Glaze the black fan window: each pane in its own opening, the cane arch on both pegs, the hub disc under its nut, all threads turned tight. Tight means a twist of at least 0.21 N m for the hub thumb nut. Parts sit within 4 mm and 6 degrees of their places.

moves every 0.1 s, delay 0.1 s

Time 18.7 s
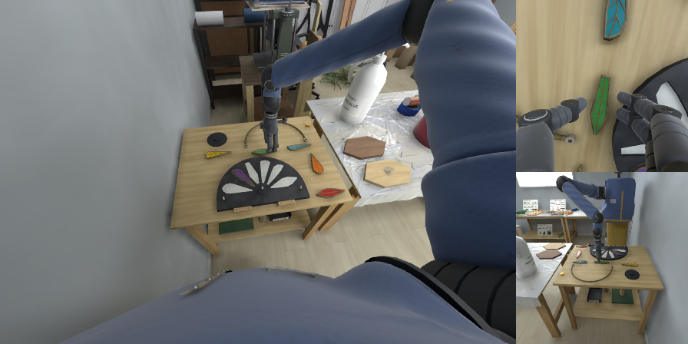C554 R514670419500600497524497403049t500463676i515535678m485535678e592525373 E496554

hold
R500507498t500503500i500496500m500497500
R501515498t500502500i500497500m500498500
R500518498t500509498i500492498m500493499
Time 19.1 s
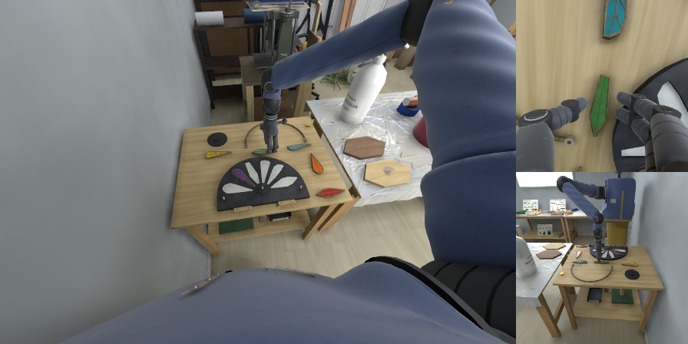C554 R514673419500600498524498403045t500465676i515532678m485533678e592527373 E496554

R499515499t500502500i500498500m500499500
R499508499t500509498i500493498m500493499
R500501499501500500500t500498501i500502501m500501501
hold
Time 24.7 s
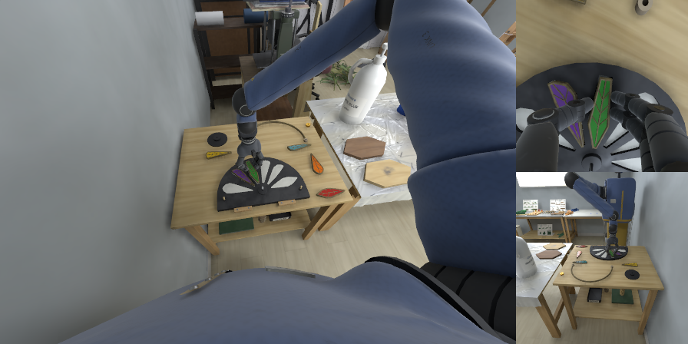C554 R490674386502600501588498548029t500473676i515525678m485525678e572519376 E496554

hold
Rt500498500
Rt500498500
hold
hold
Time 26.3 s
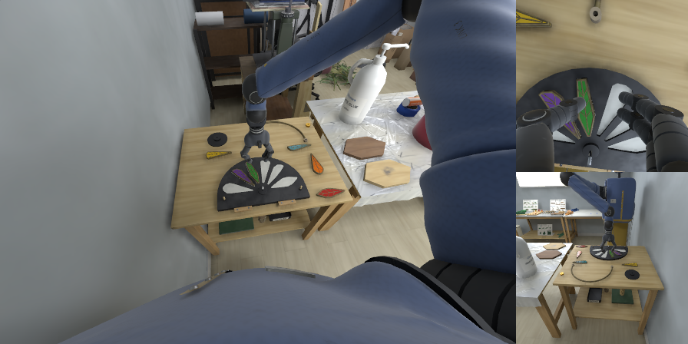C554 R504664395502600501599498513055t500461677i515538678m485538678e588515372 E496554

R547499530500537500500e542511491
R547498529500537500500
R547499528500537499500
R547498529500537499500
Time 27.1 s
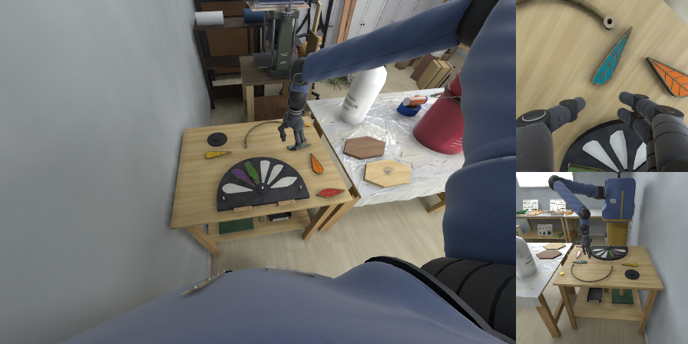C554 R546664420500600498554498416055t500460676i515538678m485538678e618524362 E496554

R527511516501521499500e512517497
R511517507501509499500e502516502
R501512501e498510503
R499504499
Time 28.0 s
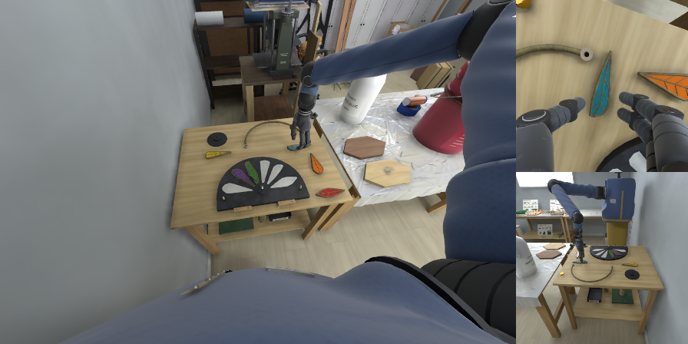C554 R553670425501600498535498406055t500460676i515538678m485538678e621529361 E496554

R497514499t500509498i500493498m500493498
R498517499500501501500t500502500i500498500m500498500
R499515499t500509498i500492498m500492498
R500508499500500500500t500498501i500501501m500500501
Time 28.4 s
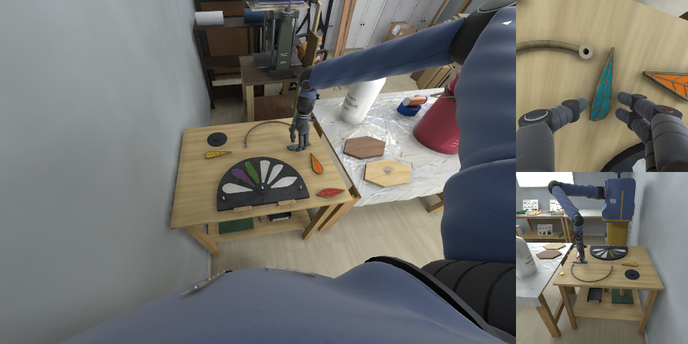C554 R553676425500600498535498406046t500465676i515534678m485534678e621534362 E496554

R499501499
Ri500503501m500503501
hold
Rt500504500i500495500m500496500
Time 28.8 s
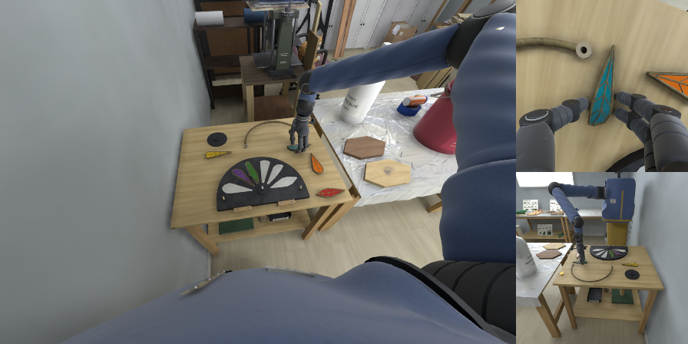C554 R553678425500600498535498406047t500464676i515534678m485534678e620535363 E496554

R500499499m500495500
Rt500505500i500495500m500495500
Rt500505500i500495500m500495500
R499499499i500495500m500495500
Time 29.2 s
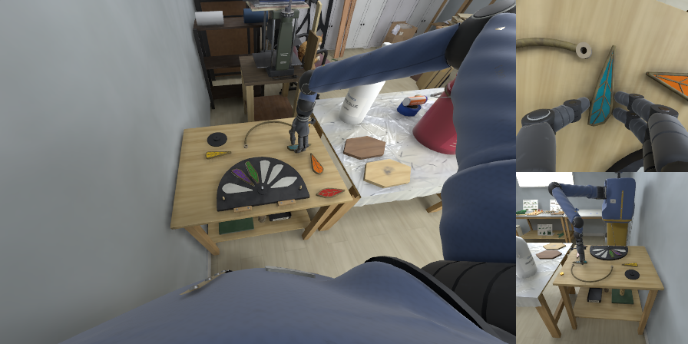C554 R553678425500600498535498406038t500469676i515529678m485529678e620535363 E496554

Rt500499500i500495500m500499500
Rt500507498i500495498m500495498
Rt500516495i500489496m500489496
Rt500523492i500485495m500484495
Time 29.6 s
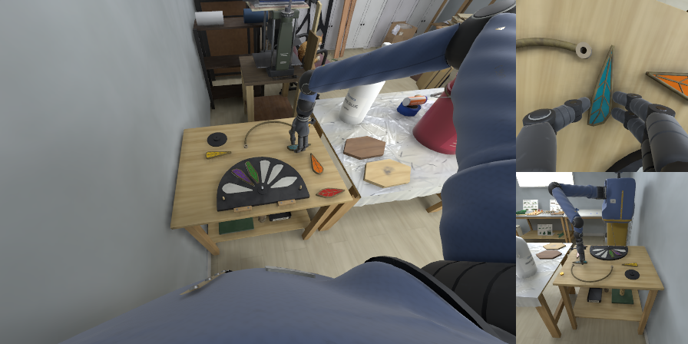C554 R553678425500600498535498406035t500470676i515526678m485527678e620535363 E496554

hold
Ri500485495m500484495
hold
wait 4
R499486499
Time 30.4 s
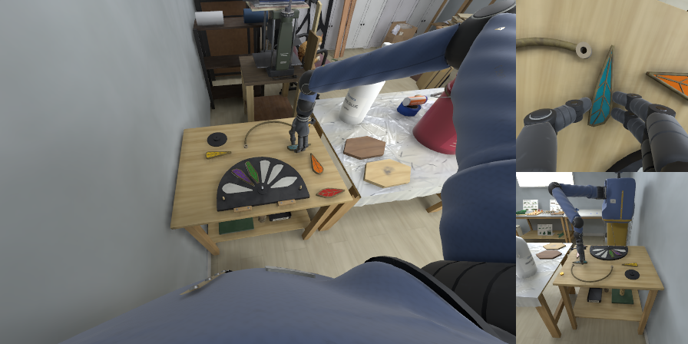C554 R553678425500600498535498406033t500471676i515526678m485527678e620535363 E496554

R498473497500503500500
R493462490500514500500e506483494
R487461481500526500500e508486493
R483473477500535500500e508498495
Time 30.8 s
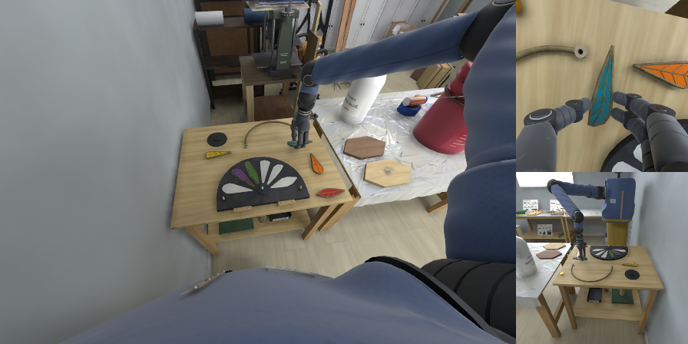C554 R550664421500600499515499401033t500471676i515526678m485527678e624528359 E496554

R481490474499540500500e504508499
R481498474499541500500e502512501
R481499474499540500500e502512501
R481498474499540500500
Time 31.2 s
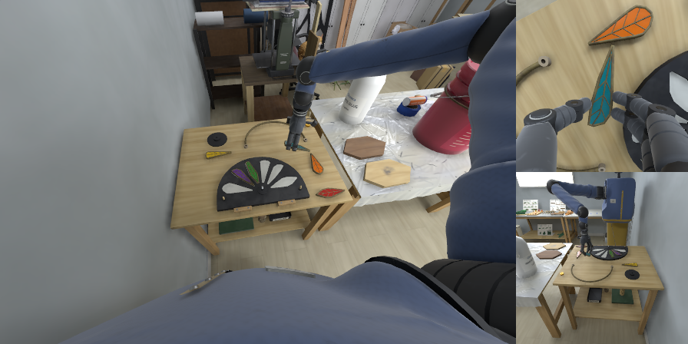C554 R542662410499600499455499411033t500471676i515526678m485527678e626531359 E496554

R481499473499540501500
R482499474499540501500
R482499474499539500500e500511502
R481499474499539500500e497508503
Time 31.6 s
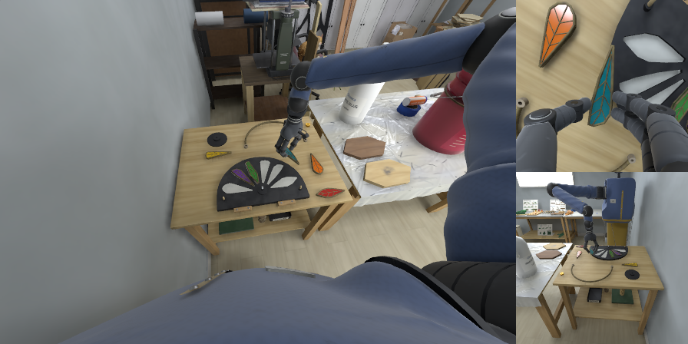C554 R534662399498600499412498452033t500471676i515526678m485527678e627537359 E496554

R480498474500540500500e497508503
R481499474500540500500e498509503
R481501474499540501500e495512504
R482504474499540501500e493514505
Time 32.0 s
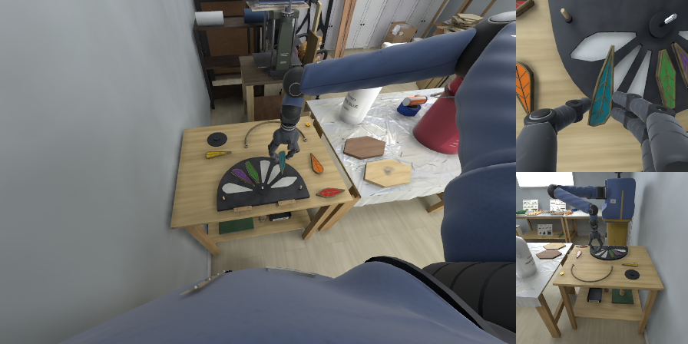C554 R526662389498600501401498511033t500471676i515526678m485527678e625540361 E496554

R486510479499531500500
R492518489499516500500
R497517496500505500500
R499508498
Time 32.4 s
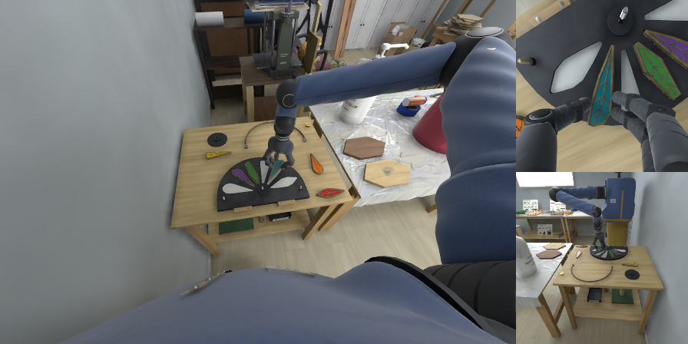C554 R522669383499600501408499540033t500471676i515526678m485527678e622546363 E496554

R499500499500500501500
hold
R499498499500500500500
R499500499
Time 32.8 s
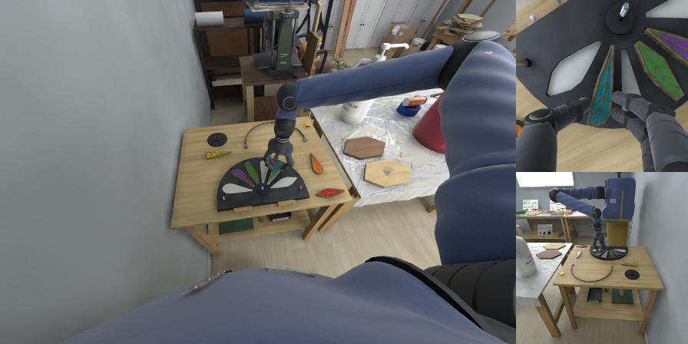C554 R522670383498600501409498540033t500471676i515526678m485527678e622547363 E496554

R499504500
R499508500
R500508500
R500505499
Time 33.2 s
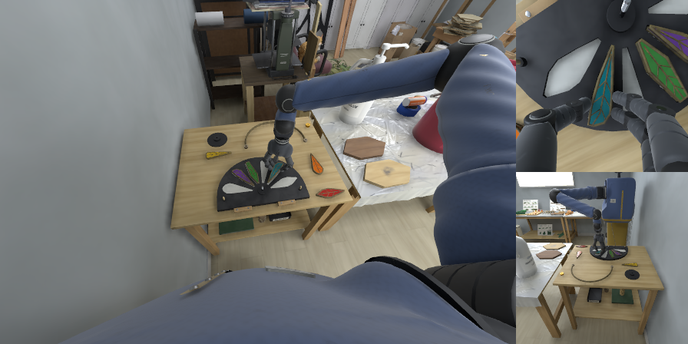C554 R522673384498600500409498540033t500471676i515526678m485527678e622549363 E496554

R499501499
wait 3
R499499499t500511497i500492498m500492498
Rt500499500i500499500m500499500
Rt500499500i500501500m500501500
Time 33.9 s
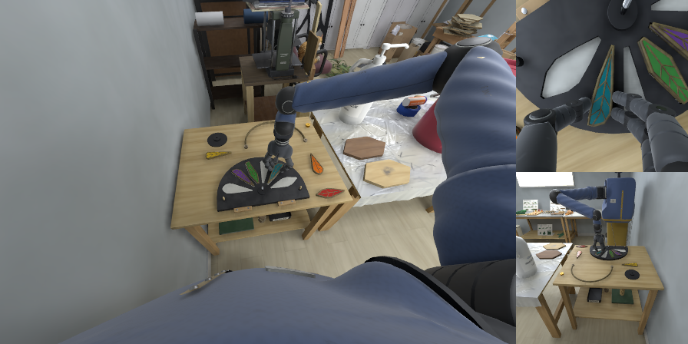C554 R522674384498600501408498540034t500470676i515527678m485527678e622550363 E496554

Rt500497500i500503500m500503500
hold
hold
R499498499i500502500m500501500
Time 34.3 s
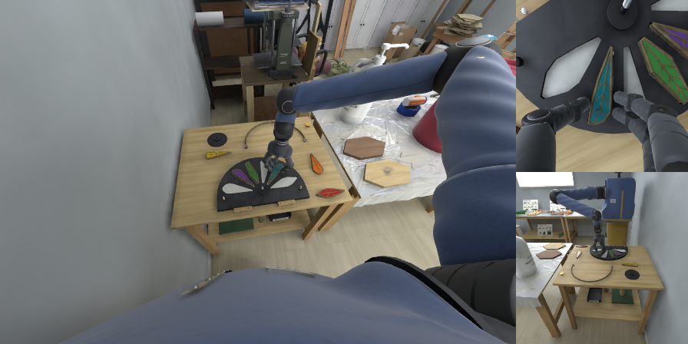C554 R522674384498600501408498540040t500467676i515530678m485530678e622550363 E496554

Rm500501500
hold
Ri500501500m500501500
hold
Ri500501500m500501500
hold
R500492499t500491500i500509500m500509500
R500480499t500488500i500512500m500512500e502486498
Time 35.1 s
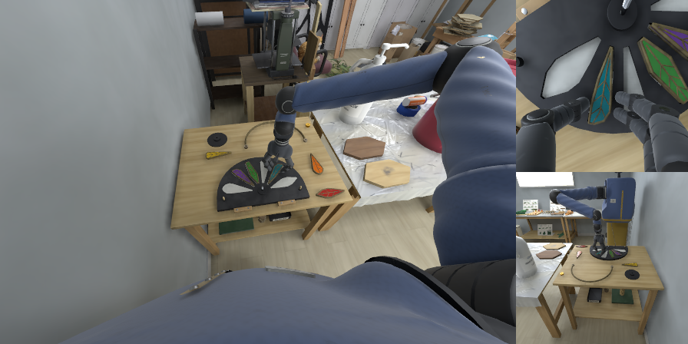C554 R522673384498600501408498540045t500466676i515533678m485533678e622549363 E496554

R507470495500504500500
R519466487500509500500
R532472480500514500500e533478477
R543486476500519500500e537478472
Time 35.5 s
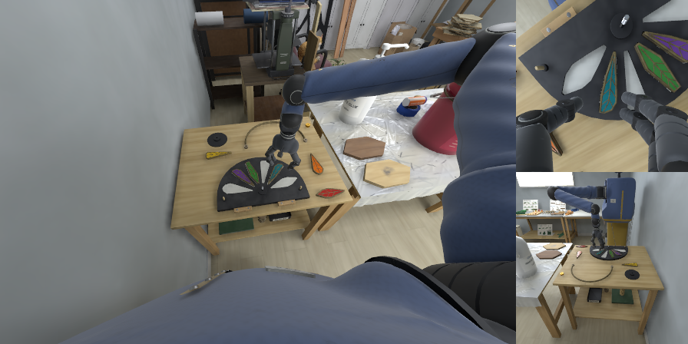C554 R530660379498600502414497551065t500456676i515543678m485543678e631539357 E496554

R548496473499522499500e543491468
R549499472499522500500e546502463
R549500472499522500500e548507459
R548499473499522500500e547507456
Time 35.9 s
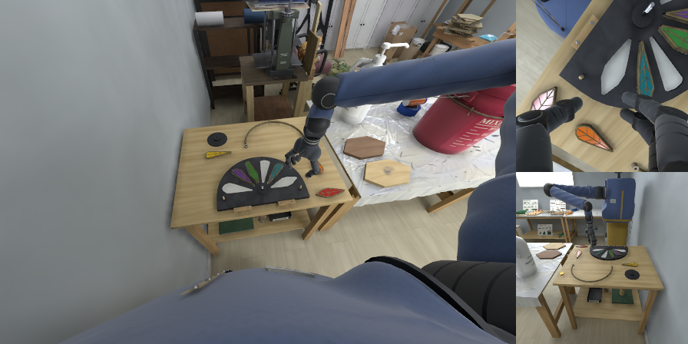C554 R552659367498600502436497577065t500456676i515543678m485543678e651537341 E496554

R548499472499522499500e543507455
R548499472500523499500e543509450
R545505474500521499500e540513450
R539516477499517500500e530517457
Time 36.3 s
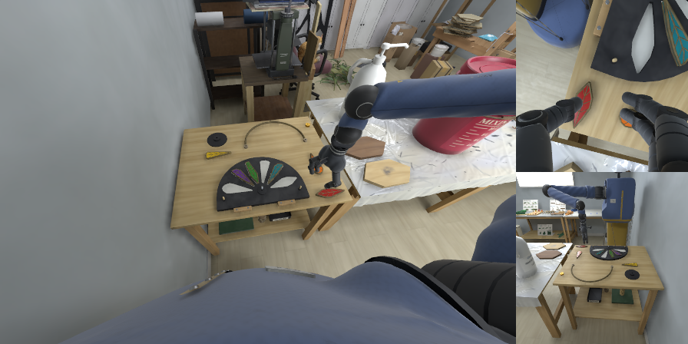C554 R572660355499600503465497594065t500456676i515543678m485543678e669541319 E496554

R526523485499512499500e521514472
R512524493500506499500
R502517499
R499507499
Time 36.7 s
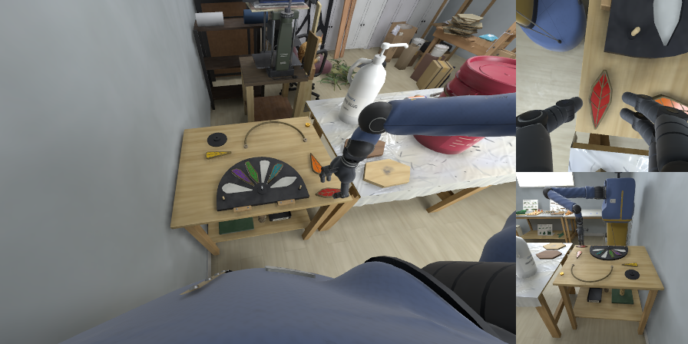C554 R580670351499600502476498597065t500455676i515543678m485543678e673546313 E496554

hold
hold
hold
R498507498t500503500i500497500m500497500
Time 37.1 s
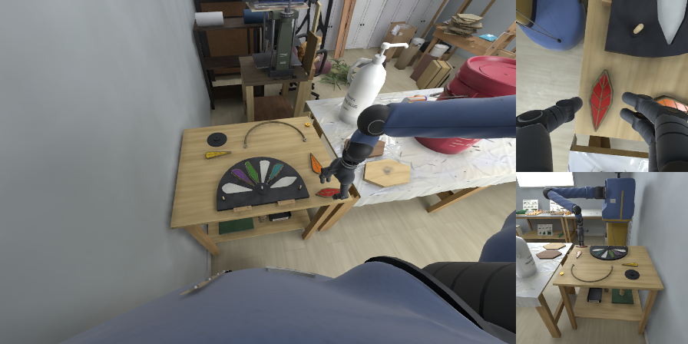C554 R580670351500600502476498597065t500455676i515543678m485543678e673547313 E496554

R497514497t500505500i500496500m500496500
R498517497t500503500i500497500m500497500
R499514499500500500500t500506499i500495499m500495499
R499508499t500500501i500499500m500499500
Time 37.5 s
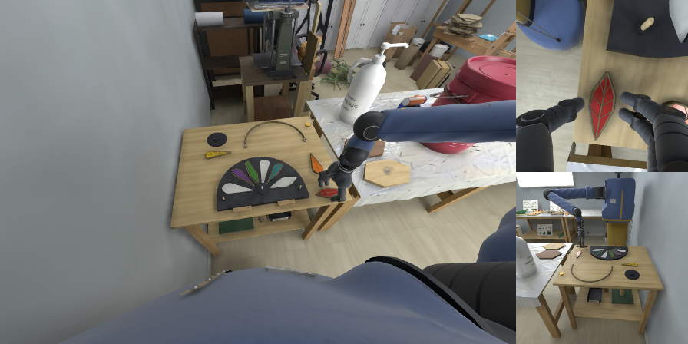C554 R579677350500600502476498597057t500460676i515540678m485540678e672550315 E496554

hold
Rt500498501
Rt500498500
Rt500504500i500496500m500496500
Rt500505500i500495500m500495500
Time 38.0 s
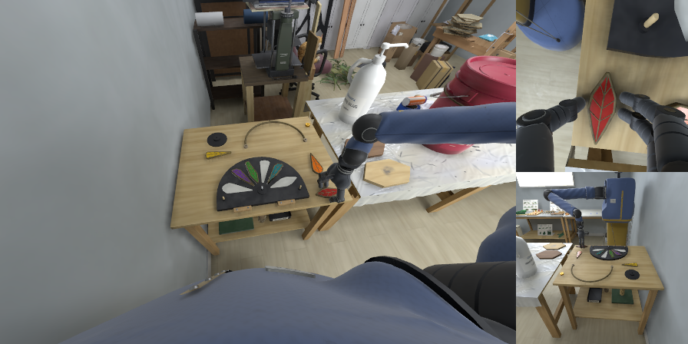C554 R579678351500600502476498597057t500460677i515539678m485539678e672550315 E496554

Ri500495500
Rt500505500i500495500m500495500
Rt500505500i500495500m500495500
Rt500501500i500499500m500500501
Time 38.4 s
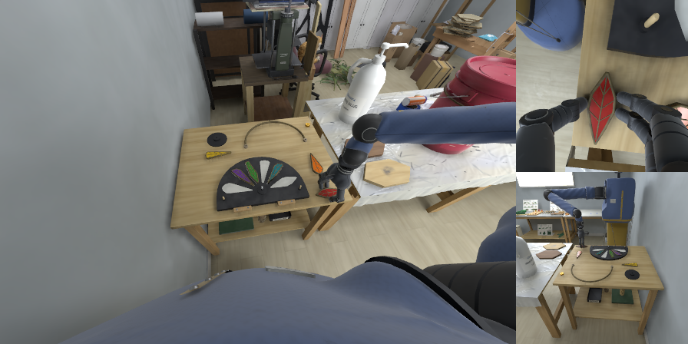C554 R579678350500600502476498597047t500464677i515534678m485534679e672550315 E496554

Rt500509498i500495499m500495499
Rt500517495i500489497m500489497
Rt500523492i500484495m500483495
Rt500521493i500484495
Rt500522493i500483495m500482495
R499499499
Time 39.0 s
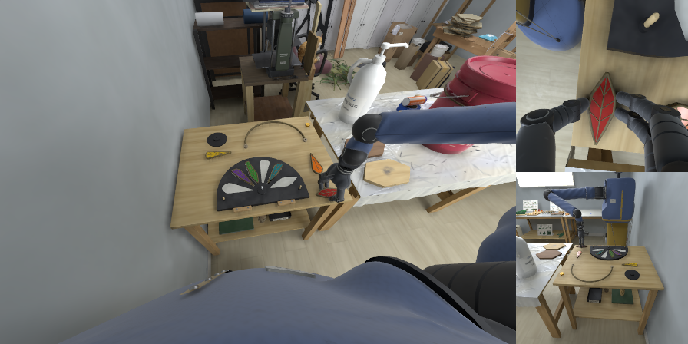C554 R579678350500600502476498597044t500467676i515533678m485533678e672550315 E496554

hold
R499497499
R499486499
R498473500500497500500e504488493
R493460501500487500500e503480495
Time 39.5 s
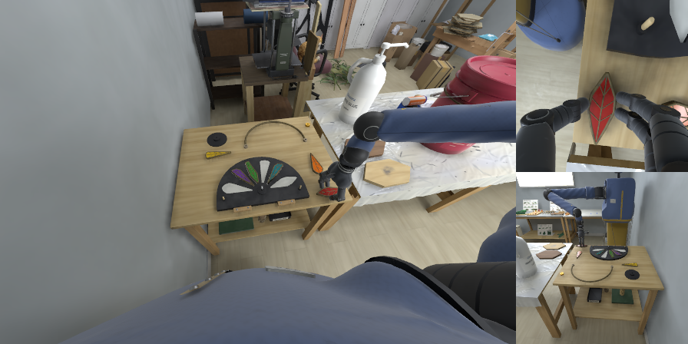C554 R579672351499600502474498597044t500467676i515533678m485533678e672548314 E496554

R487455502500475500500e497479501
R481468505500464499500e491484512
R478485507500457499500e488491518
R477495508500454499500e484495522
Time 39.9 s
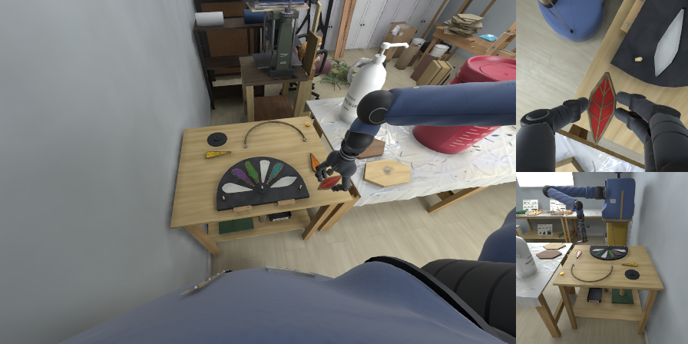C554 R572659353499600502431498572044t500467676i515533678m485533678e669540319 E496554

R477498507500453499500e484497522
R477498506500454500500e485497519
R477498506500454500500e484497519
R478498506500454500500e483497519
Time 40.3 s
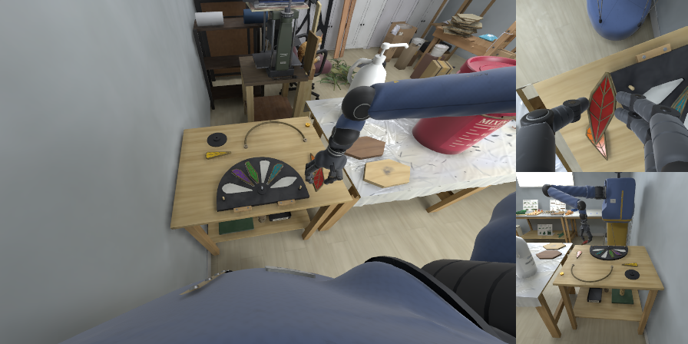C554 R563659356498600500400498509044t500467676i515533678m485533678e661538329 E496554

R477498507500454500500e481497520
R477498507500454500500e482497519
R477499506501454500500e480497519
R477499506501454500500e482497518
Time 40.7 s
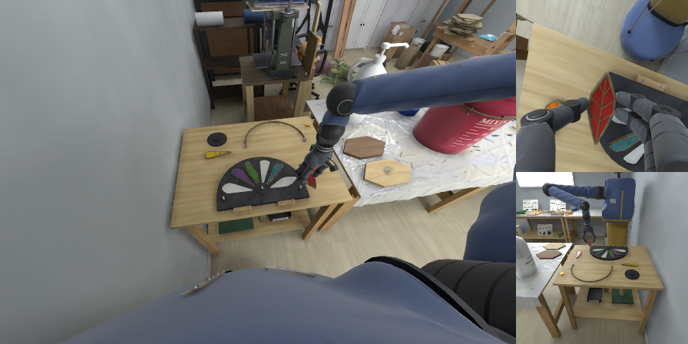C554 R553659360499600499418498442044t500467676i515533678m485533678e652536339 E496554

R477498506501454500500e479497518
R477498506500454500500e481496517
R478498507500454500500e478496517
R478498507501453500500e478496516
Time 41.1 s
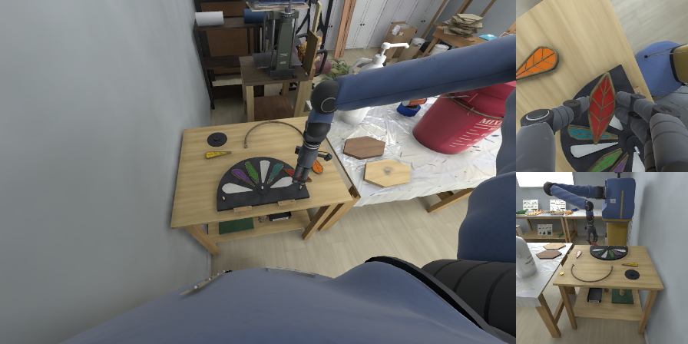C554 R544659363500600498476498403044t500467676i515533678m485533678e641533348 E496554

R477500506501454500500e477497516
R478507506501457500500e477502516
R481515505500462500500e480508515
R489522502500476500500e489514510
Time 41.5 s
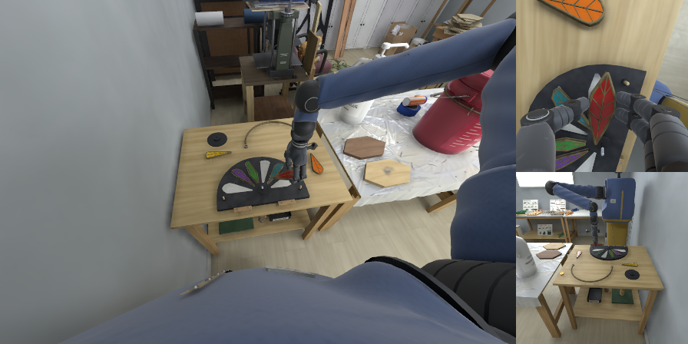C554 R535663366501600498540498408044t500467676i515533678m485533678e631533357 E496554

R496522500e496515505
R499513499501499501500
hold
hold
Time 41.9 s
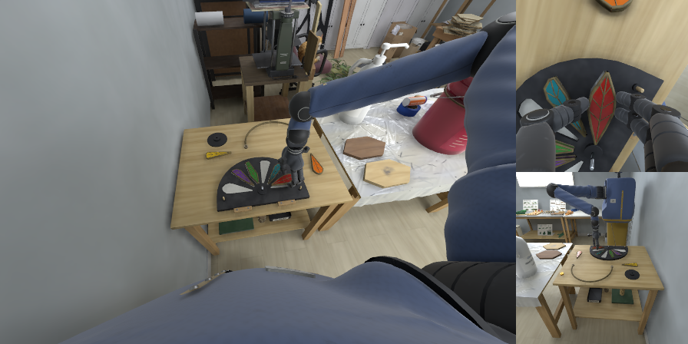C554 R534670367501600499547498412044t500467676i515533678m485533678e629537358 E496554

hold
R499502500
R499507500500499500500
R499508500
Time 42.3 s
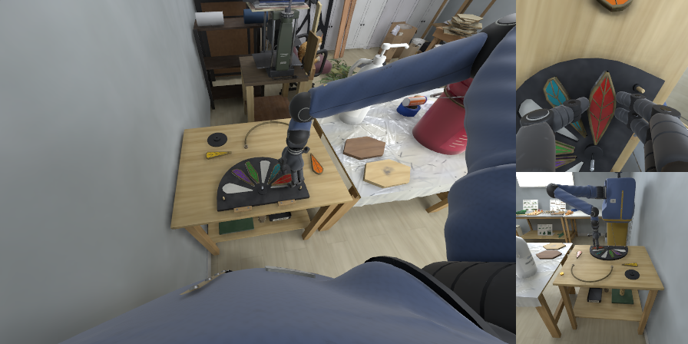C554 R534671367501600499547498412044t500467676i515533678m485533678e629539358 E496554

R499507499
R499504499
hold
hold
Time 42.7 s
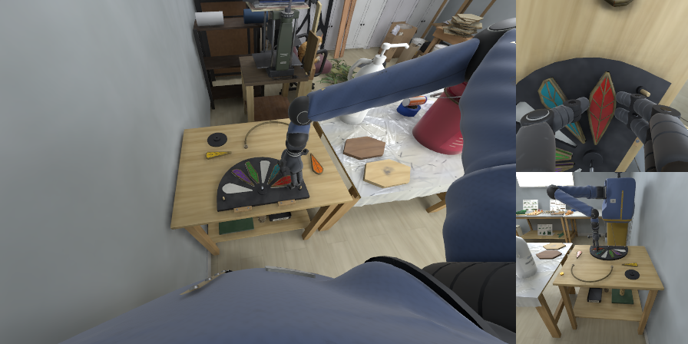C554 R534674367501600499548499412044t500467676i515533678m485533678e629540359 E496554

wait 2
Rt500516496i500487497m500486496
Rt500505499i500496499m500495499
Rt500499500i500501500m500501500
Rt500498500i500502500m500502500
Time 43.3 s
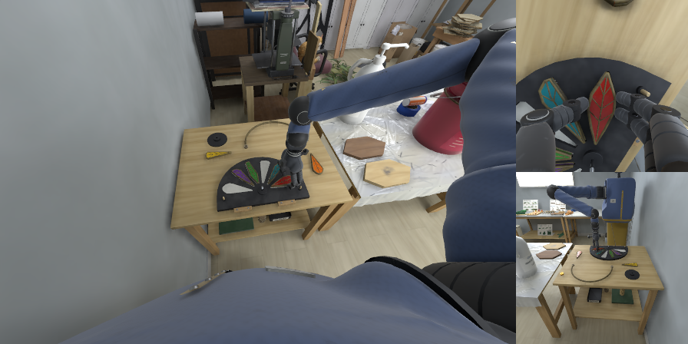C554 R534674367501600499548499412046t500465676i515533678m485534678e629540359 E496554

Rt500498500i500503500m500503500
Ri500502500
hold
R499498499t500499500
Rt500499500
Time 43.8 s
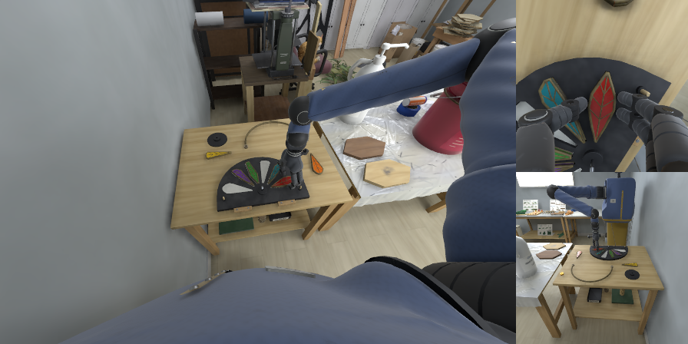C554 R534673367501600499548499412051t500463676i515536678m485537678e629540359 E496554

hold
Rt500499500
Ri500501500
hold
R500496499t500495500i500505500m500504500
R500487499t500491500i500509500m500509500
R502476500500498499500
R511468506500488499500
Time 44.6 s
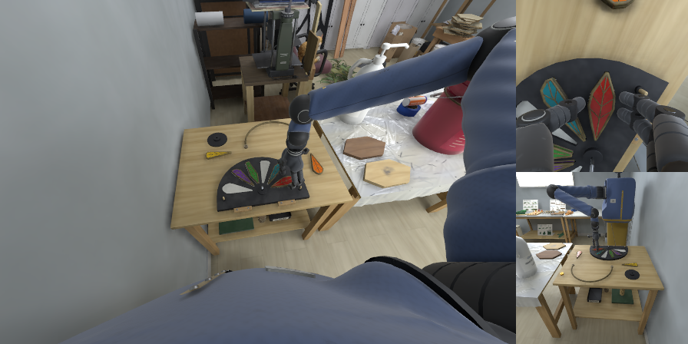C554 R534670367501600499548499412063t500457676i515542678m485542678e630537357 E496554

R521467512500478500500e521476481
R530478516500470500500
R534492519500466499500
R535499520500465499500
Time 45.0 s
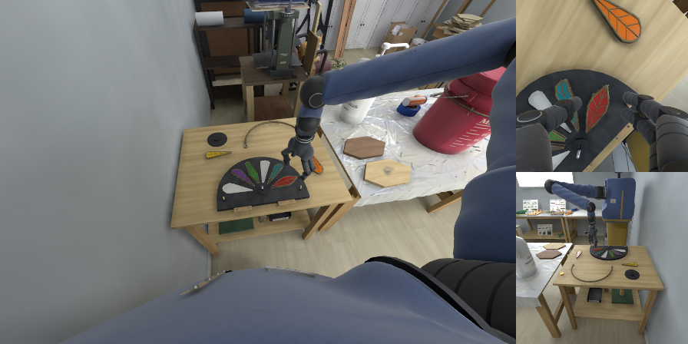C554 R545659373501600499576499435069t500454676i515545678m485545678e640529349 E496554

R535499521500465499500e521497482
R535498520500464499500e522495481
R535498519501464500500e521496480
R535499519501465500500e520499481
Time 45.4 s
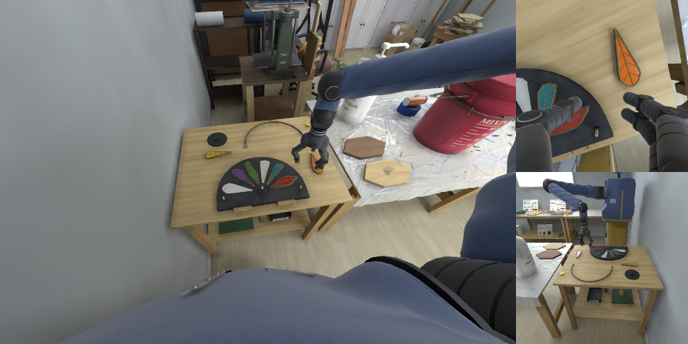C554 R561659382502600499599498484069t500454676i515545678m485545678e649527340 E496554

R533507518501467499500
R530519517501470499500e514516490
R519524511501480499500e509526496
R507523504e505525500
